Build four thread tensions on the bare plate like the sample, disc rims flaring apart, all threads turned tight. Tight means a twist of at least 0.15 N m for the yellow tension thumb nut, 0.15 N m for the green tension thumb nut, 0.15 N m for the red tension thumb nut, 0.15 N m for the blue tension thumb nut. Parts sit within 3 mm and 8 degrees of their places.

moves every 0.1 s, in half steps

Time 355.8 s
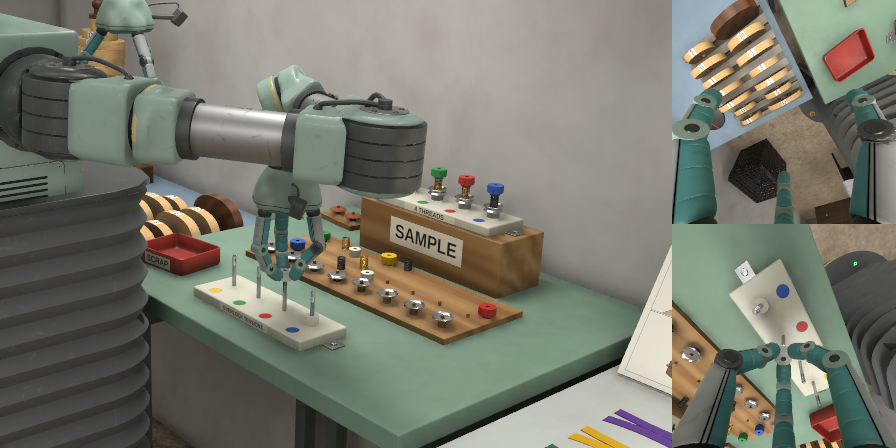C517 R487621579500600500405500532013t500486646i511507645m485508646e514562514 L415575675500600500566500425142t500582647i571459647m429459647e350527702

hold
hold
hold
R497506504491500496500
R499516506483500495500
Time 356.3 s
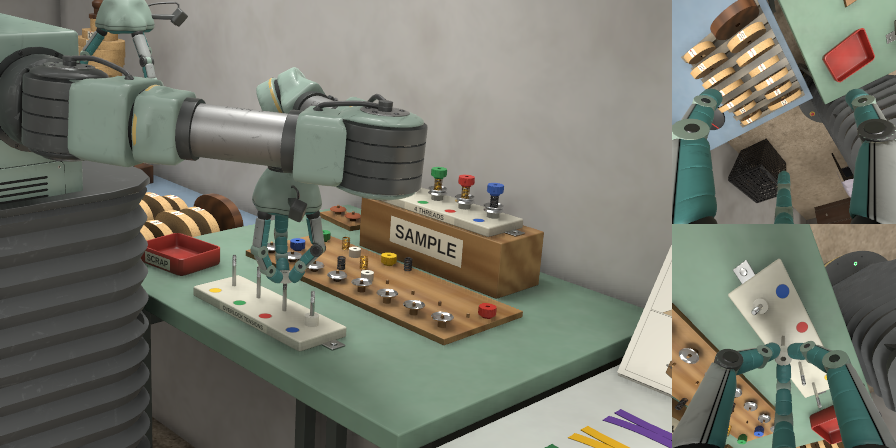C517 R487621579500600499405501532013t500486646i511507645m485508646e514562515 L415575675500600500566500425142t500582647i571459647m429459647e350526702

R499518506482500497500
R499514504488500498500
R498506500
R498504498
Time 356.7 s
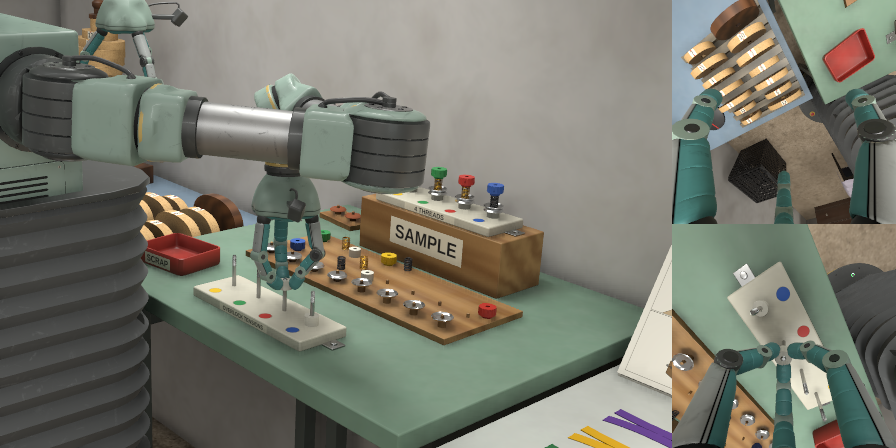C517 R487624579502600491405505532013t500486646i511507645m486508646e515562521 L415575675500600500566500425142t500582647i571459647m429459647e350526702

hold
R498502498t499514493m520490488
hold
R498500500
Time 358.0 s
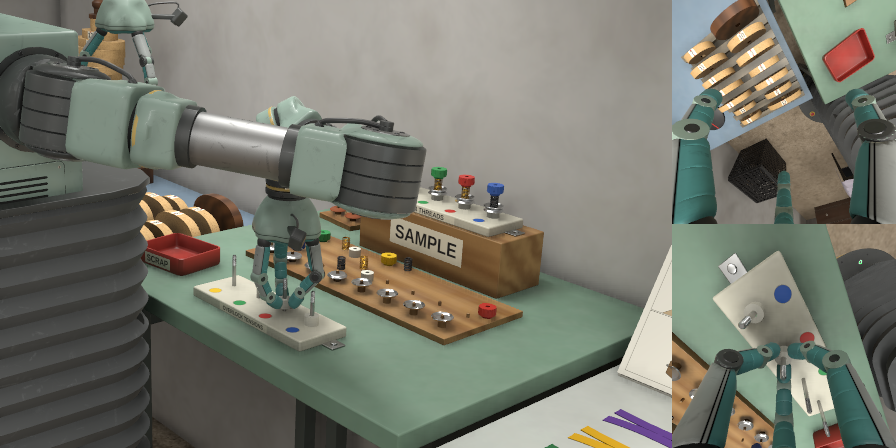C517 R487631579500600500405500532013t500486646i511507645m486508646e513568514 L415575675500600500566500425142t500582647i571459647m429459647e350527702

hold
hold
hold
hold
R498496498t500507497i491496496m511494495
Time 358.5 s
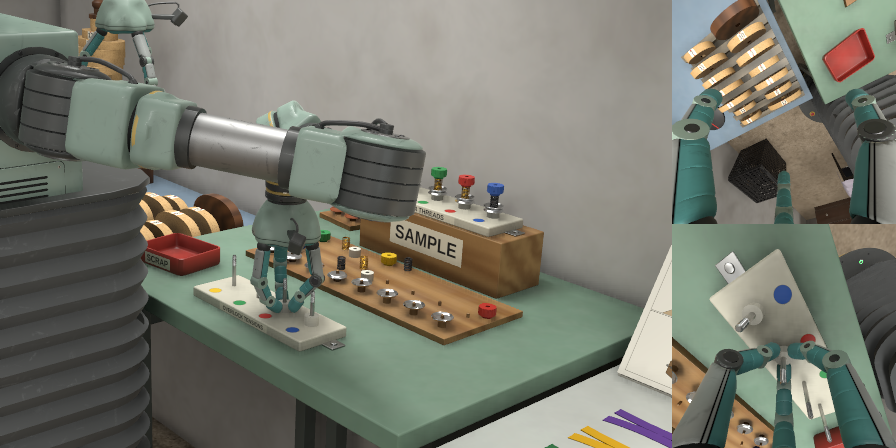C517 R487632579500600500405500532013t500486646i511507646m486508646e513568514 L415575675500600500566500425142t500582647i571459647m429459647e350527702

R498494500t500499500i499500500m501500500
R498492500t500499500i501501500m499501500
R498488500t500498500i502501500m498501500
R498470498t500497499i503502499m497502499
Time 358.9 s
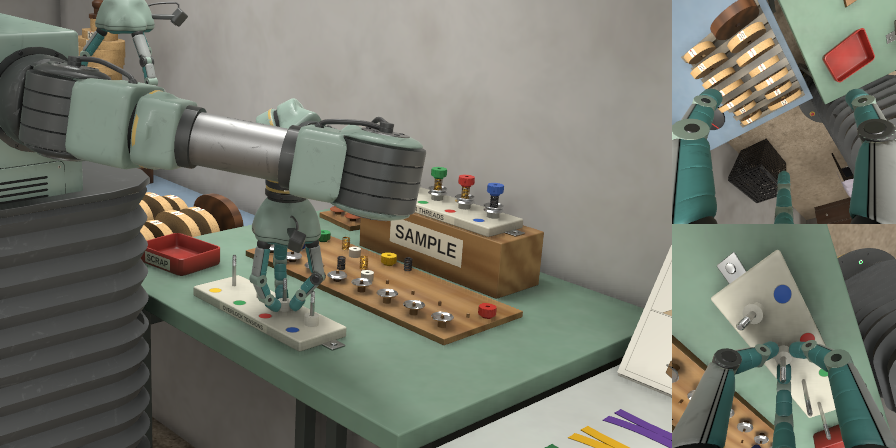C517 R487631579500600500405500532018t500484646i513508646m483510647e513568514 L415575675500600500566500425142t500582647i571459647m429459647e350527702

R498450498t500494500i506503500m496503500
R500430500t500494500
R501424506i504502501m499501501
R513436537500508500500
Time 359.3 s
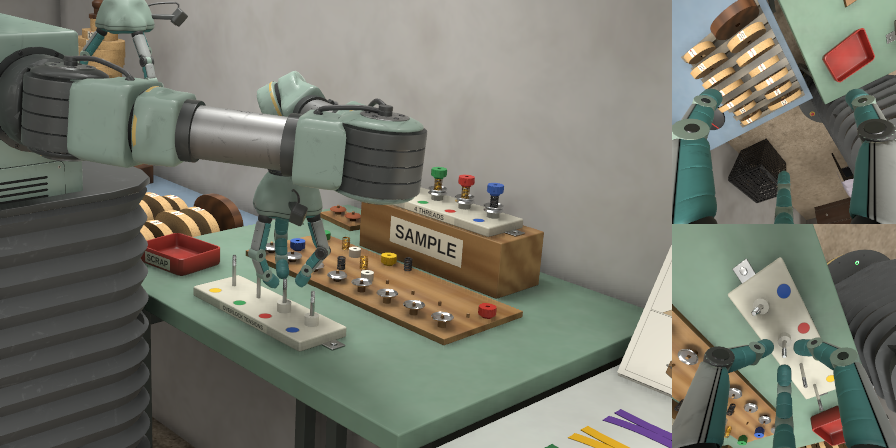C517 R488622579500600500405500532029t500478646i518511646m480512647e513563514 L415575675500600500566500425142t500582647i571459647m429459647e350526702

R527454572500516500500
R538474601500524500500i501500500
R544488616500526500500
R545494618500526500500
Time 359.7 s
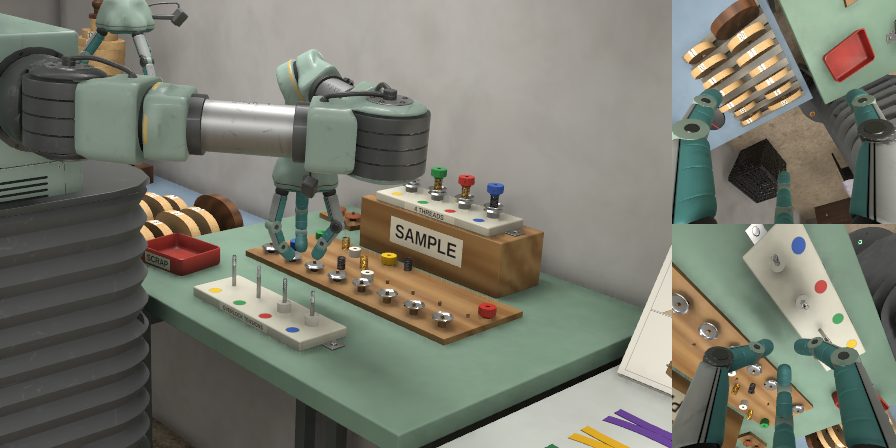C517 R494617595500600500410500544029t500478646i519511646m480512647e516561526 L415575676500600500566500425142t500582647i571459647m429459647e350526702

R545498620500526500500
R545500618500526498500
R545504618500526498500
R547506619502526498500
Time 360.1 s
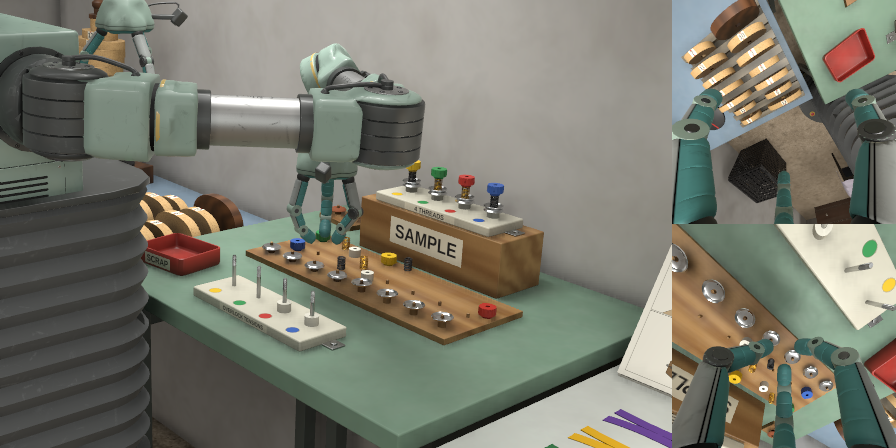C517 R501617615500600499418500557029t500478646i520511646m480512647e516561544 L415575675500600500566500425142t500582647i571459647m429459647e350526702

R547510619502526498500
R547512619502526498500
R546518616500526498500
R542528612500526498500
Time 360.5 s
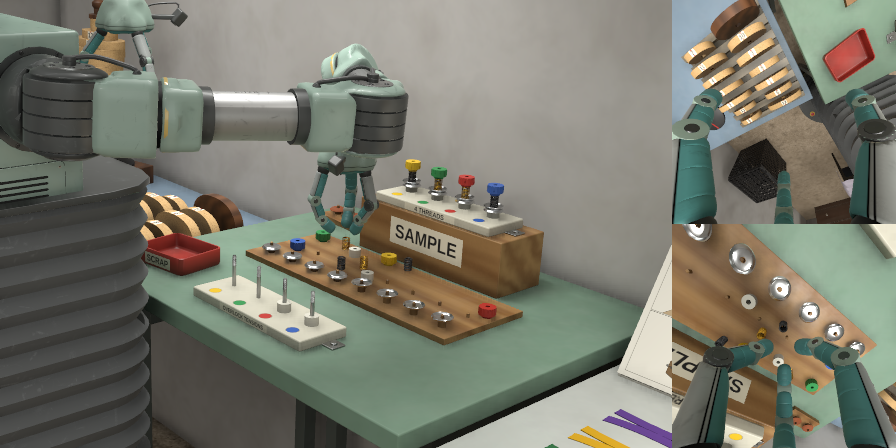C517 R509620635500600499427500568029t500478646i520511646m480512647e512562562 L415575676500600500566500425142t500582647i571459647m429459647e350526702

R538538601500524498500
R526540568502518498500
R514532535
R506520509
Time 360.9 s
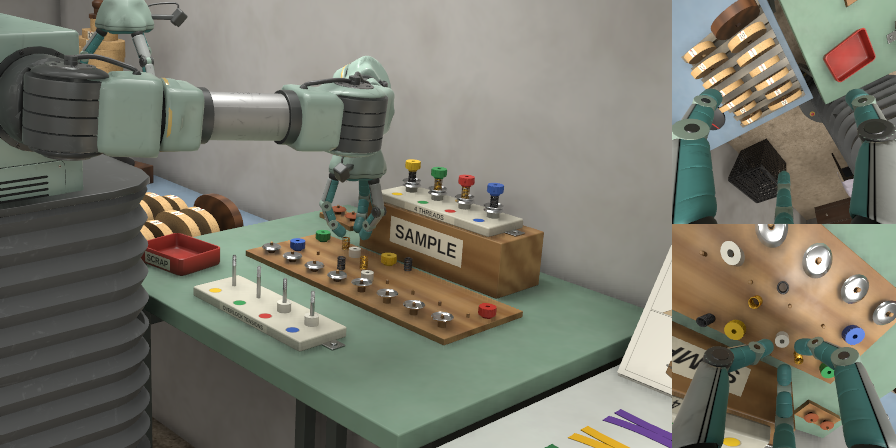C517 R513626646500600500434500575029t500478646i520511646m480512647e506565575 L414575676500600500566500425142t500582647i571459647m429459647e350526702

hold
hold
R498498498500500500500
hold
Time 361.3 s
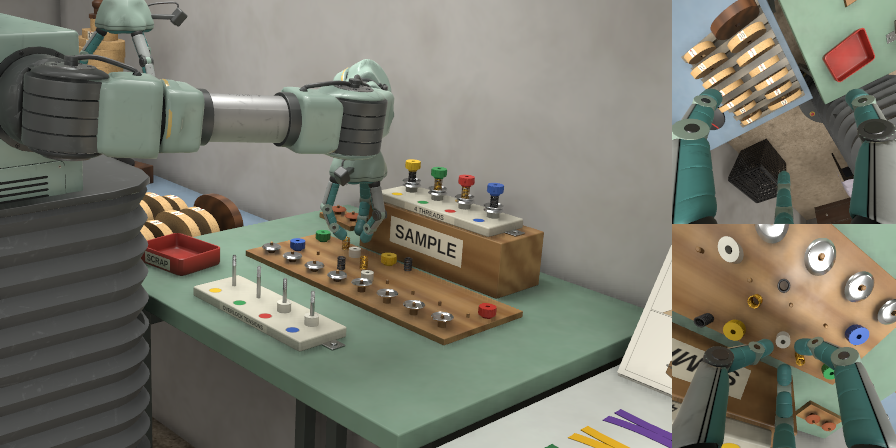C517 R514627646500600500434500575029t500478646i520511646m480512647e506566576 L414575676500600500566500425142t500582647i571459647m429459647e350526702

hold
R499496492
R498500487
R500516488
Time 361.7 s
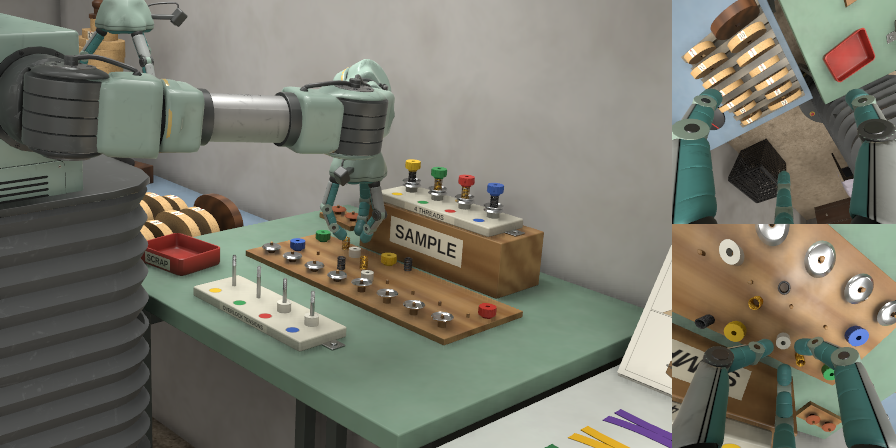C517 R514627646500600500434500575029t500478646i520511646m480512647e506566575 L414575676500600500566500425142t500582647i571459647m429459647e350526702

R499532492
R499536496
R498530498
R498518498
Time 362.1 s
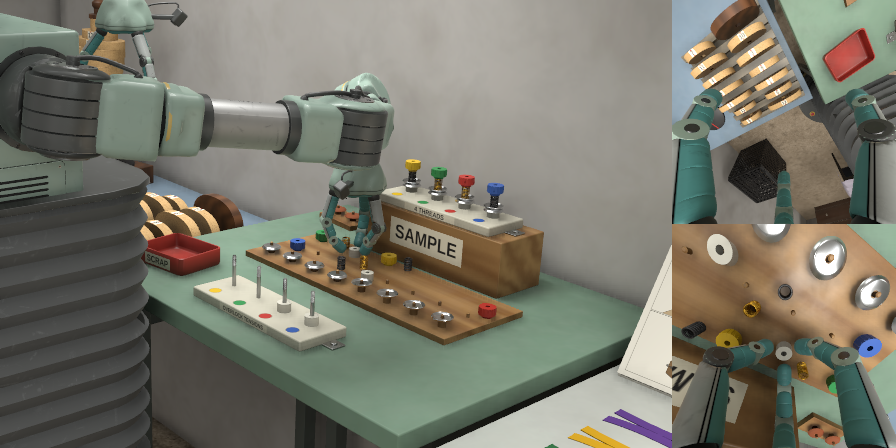C517 R514633645500600500434500575029t500478646i520511646m480512647e506570575 L414575676500600500566500425142t500582647i571459647m429459647e350526702

hold
hold
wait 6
Rt500504501i496498500m505497500
hold
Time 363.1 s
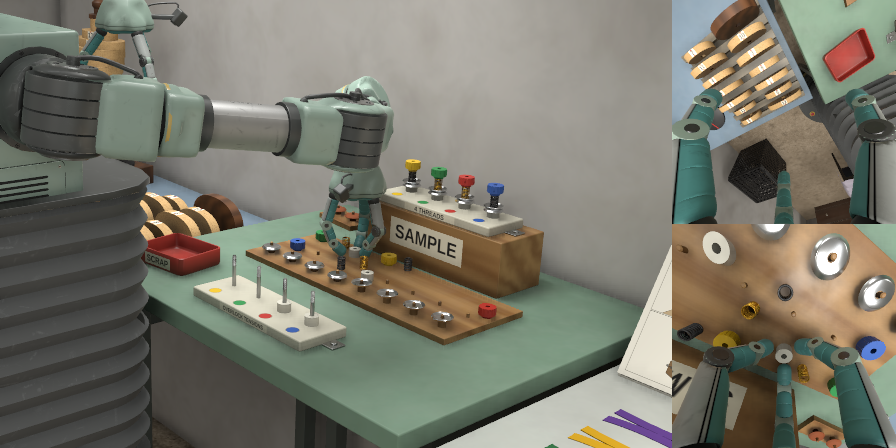C517 R514633645500600500434500575028t500478646i519511647m481511647e506570575 L414575676500600500566500425142t500582647i571459647m429459647e350526702

Rt500504500i496498500m505497499
Rt500506500i496498500m505496500
Ri496498500m505497500
Rt500505500i496497500m505497500
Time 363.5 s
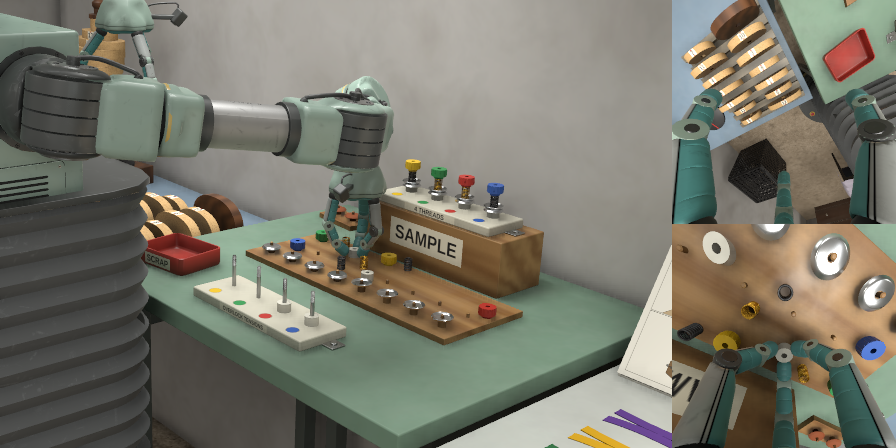C517 R514633645500600500434500575017t500484647i515509647m487508648e506570575 L414575676500600500566500425142t500582647i571459647m429459647e350526702

R499498496t500504498i495497498m505497497
Rt500510495i488493493m512492492
Rt500515491i481489487m519488486
Rt500516491i480488487m520488487
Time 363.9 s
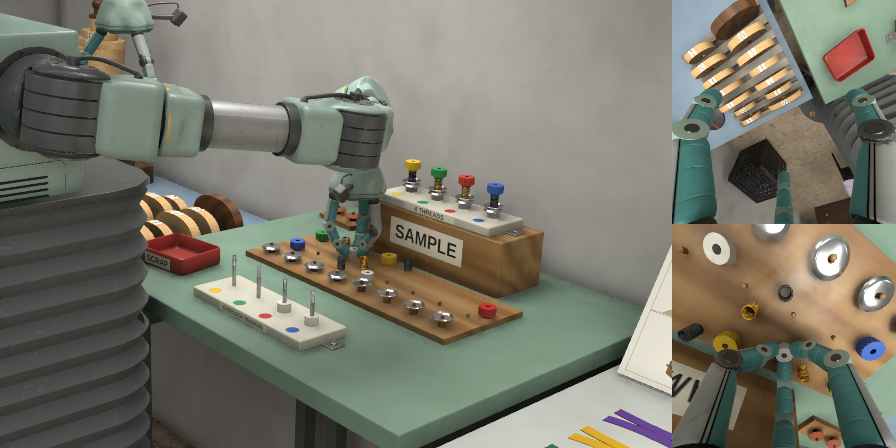C517 R514633645500600500434500575013t500485647i513508646m488507646e506570575 L414575676500600500566500425142t500582647i571459647m429459647e350526702

R498494498
R498486498m519489488
R498474498
R500462498t500511494i487492492m513492492
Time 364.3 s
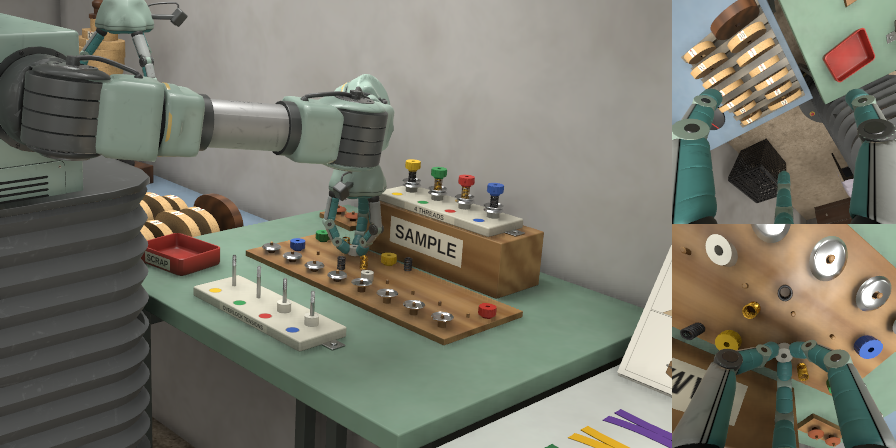C517 R514632645500600500434500575013t500485646i513508646m489507646e506570575 L414575676500600500566500425142t500582647i571459647m429459647e350526702

R488444488500496500500
R469426470500486500500
R445420447500476500500
R424430427500472500500
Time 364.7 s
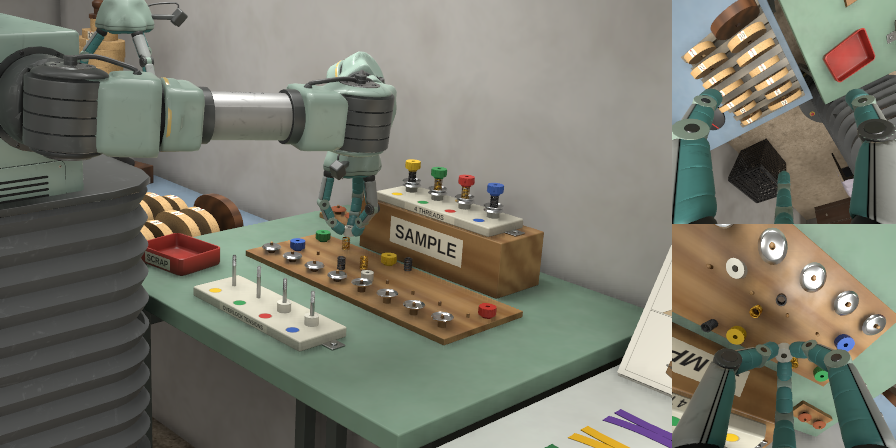C517 R511624643500600500431500572014t500485646i513508646m489507646e509563571 L414575676500600500566500425142t500582647i571459647m429459647e350526702

R408448412500470502500t500513494i485491491m514490491
R401464407500470502500t500514492i483489489m516489489
R398476404500470502500t500516492i481488488m518488488
R396484403500470502500
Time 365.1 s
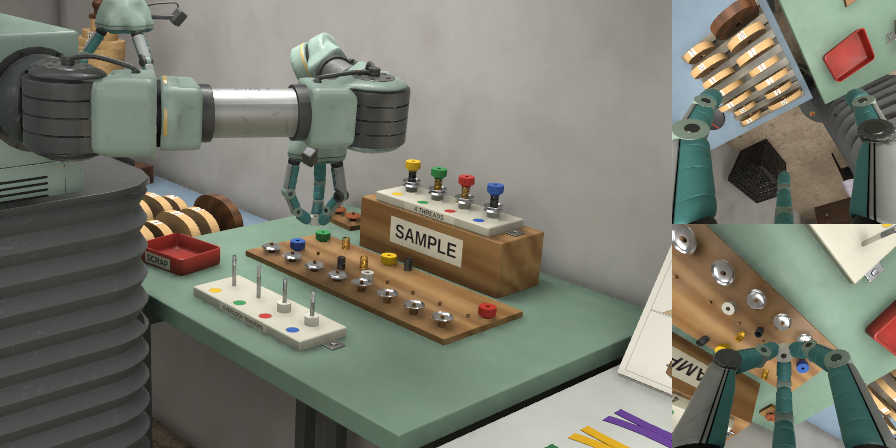C517 R495615627500600501419500558013t500485646i513508646m488507646e513560559 L414575676500600500566500425142t500582647i571459647m429459647e350526702

R396490403498470502500
R396496402498468502500i482488488
R396506403498468502500
R397516406500468502500
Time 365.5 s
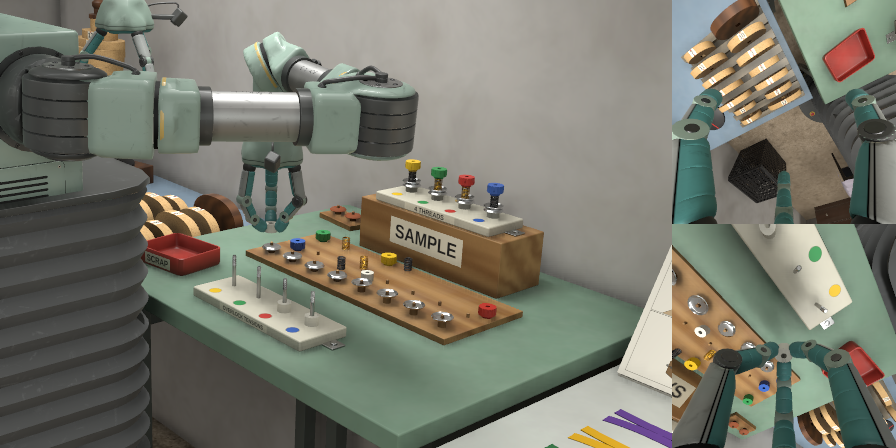C517 R478614612500600500410500543013t500485646i513507646m488507646e514561552 L414575676500600500566500425142t500582647i571459647m429459647e350526702

R417522422500474502500
R448524450
R476520477
hold
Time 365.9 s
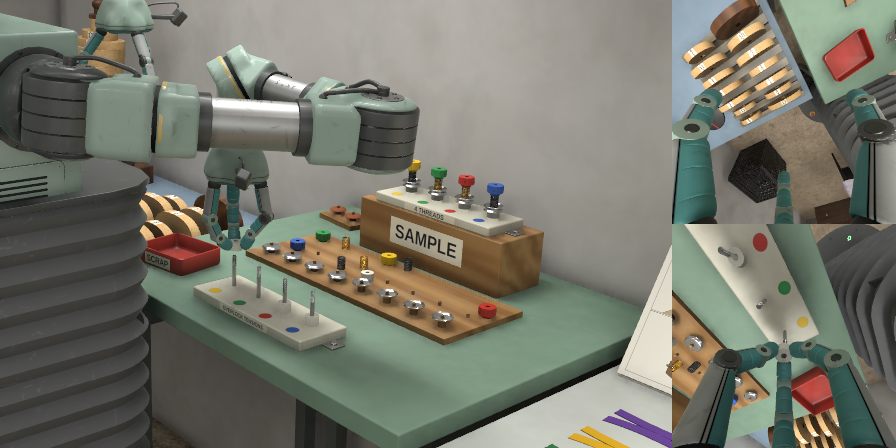C517 R468618602500600500405500532013t500485646i513507646m488507646e515564550 L414575675500600500566500425142t500582647i571459647m429459647e350527702

hold
R498500498
hold
hold
R500500500
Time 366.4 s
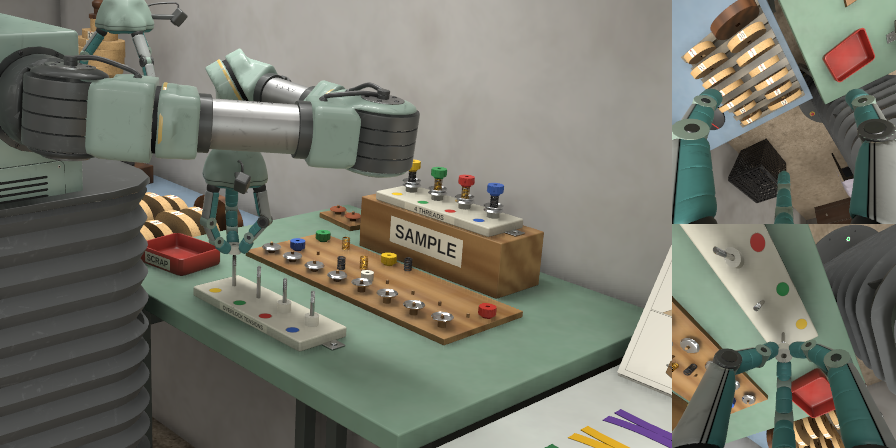C517 R467619602499600500405500532013t500485646i513507646m488507646e515565550 L414575676500600500566500425142t500582647i571459647m429459647e350526702

R500502500
R500508500
R498512500
hold
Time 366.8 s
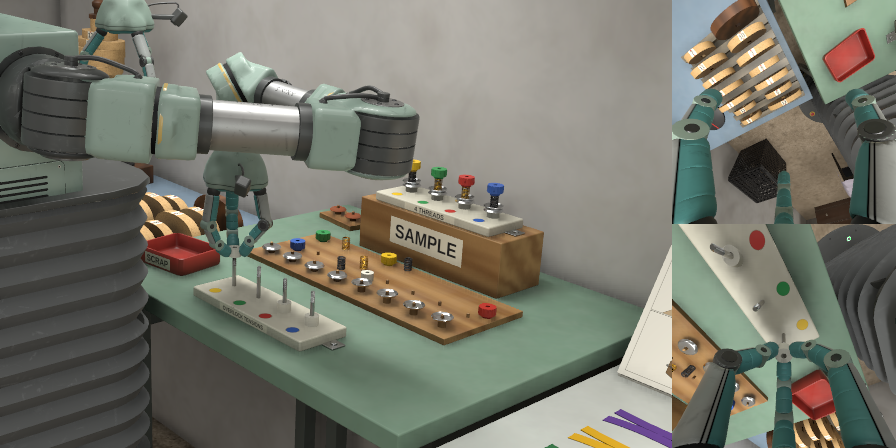C517 R468620602499600500405500532013t500485646i513507646m488507646e514566550 L414575676500600500566500425142t500582647i571459647m429459647e350526702

hold
hold
hold
R498508502491500496500
R497518506481500494500
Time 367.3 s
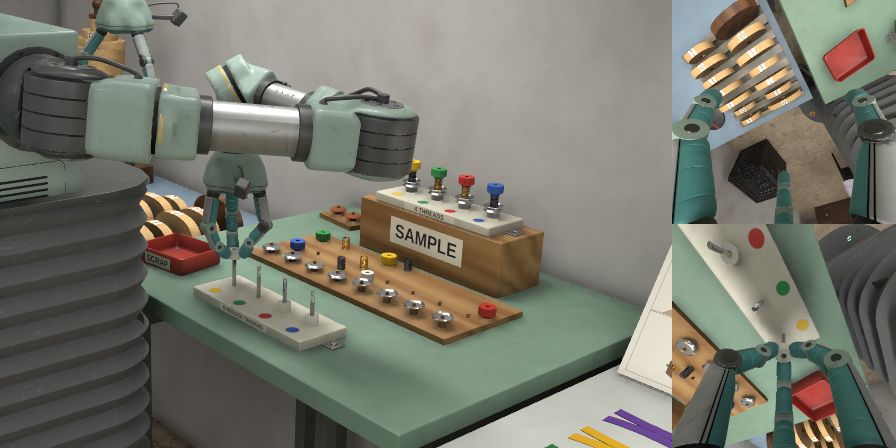C517 R467621602500600499405500532013t500485646i513507646m488507646e514566551 L414575676500600500566500425142t500582647i571459647m429459647e350526702

R497520506481500494500
R498514502
R498506498t500514493i485489491m514490491
R499502494t500516492i483489489m516489489
